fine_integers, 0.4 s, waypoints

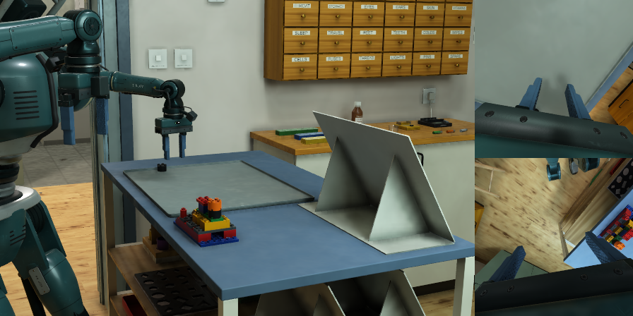R 369 -194 287, 0 0 -100, 0 100 0, 110. L 224 530 89, 1 0 -100, -60 -80 0, 44. Base. Camera 1049 -1260 503, -32 92 -21, 95 32 0
36854,-19413,28663,1,31413,23,11000,22425,53014,8909,-29818,9887,-100,4366,0,0,0

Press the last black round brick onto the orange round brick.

36859,-19414,28634,3,31414,11,11000,13038,63636,5393,-29971,9287,-64,4366,-2,0,0
